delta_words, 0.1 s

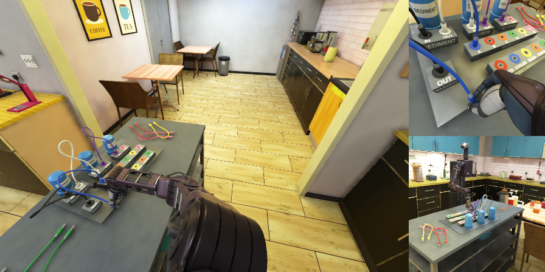R -394 657 385, -27 85 -45, -25 39 89, 6, tips 13 26 104, 13 53 105, 5 37 62, -8 34 56, -17 33 50. Base. Head -78 37. Camera 684, 0 60 80, 100 0 0

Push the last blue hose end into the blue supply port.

R right 0 close 5t500503500i501496500m500500500r500499499l500500500
